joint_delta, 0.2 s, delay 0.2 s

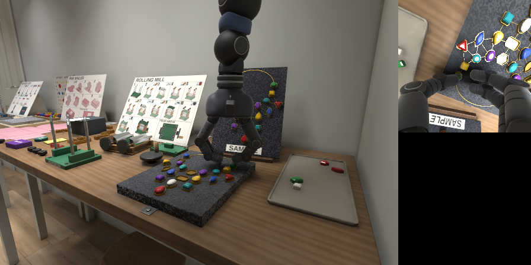R joints 6 101 -105 112 9 -10 37, -3 -733 42, 1 1 -100, 66 75 2, 20, tips 0 -23 161, 15 20 160, -15 19 160. Torso joints 946. Base. Camera -388 -424 228, 84 -50 -23, -51 -86 -1

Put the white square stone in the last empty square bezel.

R475491437450578540633496t500503497i500498500m500499500 B500500500
